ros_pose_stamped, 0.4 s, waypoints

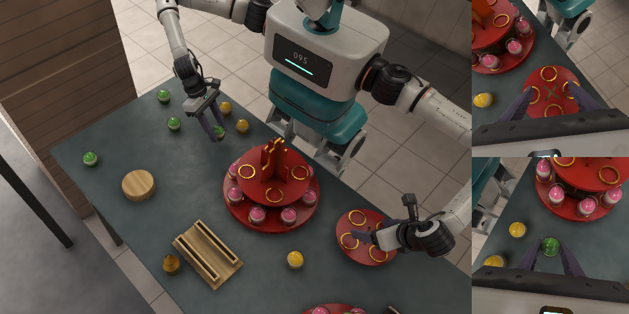R 341 -152 843, -8 43 -90, 98 18 0, 48. L 311 417 865, -25 -47 -85, -88 47 0, 90. Base. Camera 914 458 1832, -44 -40 -80, -68 73 0
right_pose: {position: {x: 0.3406, y: -0.1520, z: 0.8428}, orientation: {x: -0.624, y: -0.749, z: -0.143, w: 0.171}}
right_gripper: {position: 0.0483}
left_pose: {position: {x: 0.3106, y: 0.4171, z: 0.8648}, orientation: {x: 0.495, y: -0.824, z: 0.142, w: 0.236}}
left_gripper: {position: 0.0904}
base: {forward: 0.0000, left: 0.0000, turn_left: 0.000}

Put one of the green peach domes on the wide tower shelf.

right_pose: {position: {x: 0.3158, y: -0.0228, z: 0.9240}, orientation: {x: -0.682, y: -0.697, z: -0.154, w: 0.160}}
right_gripper: {position: 0.0454}
left_pose: {position: {x: 0.3109, y: 0.4174, z: 0.8645}, orientation: {x: 0.496, y: -0.823, z: 0.142, w: 0.237}}
base: {forward: -0.0002, left: 0.0000, turn_left: 0.000}
